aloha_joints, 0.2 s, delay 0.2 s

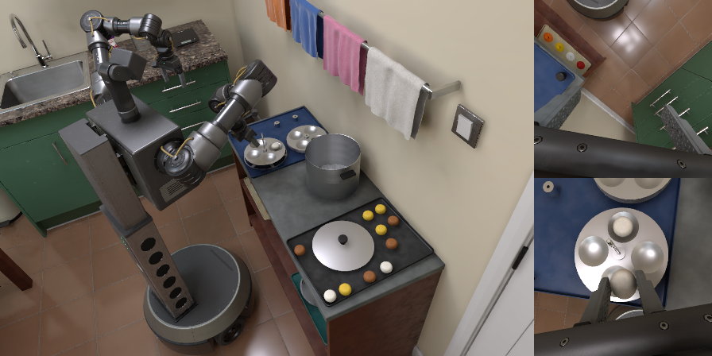R joints 112 0 -119 121 -67 -16 30, 481 -58 125, 42 -2 -91, -4 -100 0, 34. L joints 146 50 -128 122 -80 33 163, 412 373 308, 0 0 -100, -16 99 0, 110. Torso joints 668. Base. Camera -286 -1155 1184, 43 58 -69, 72 -68 -12
[2.557, 0.880, -2.236, 2.137, -1.395, 0.570, 2.838, 1.00, 1.957, -0.005, -2.079, 2.104, -1.163, -0.281, 0.526, 0.31, 0.668, 0.000, 0.000, 0.000]

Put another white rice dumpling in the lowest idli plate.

[2.556, 0.880, -2.236, 2.137, -1.394, 0.569, 2.838, 1.00, 1.853, -0.062, -2.101, 2.026, -1.161, -0.364, 0.485, 0.30, 0.668, 0.000, 0.000, 0.000]
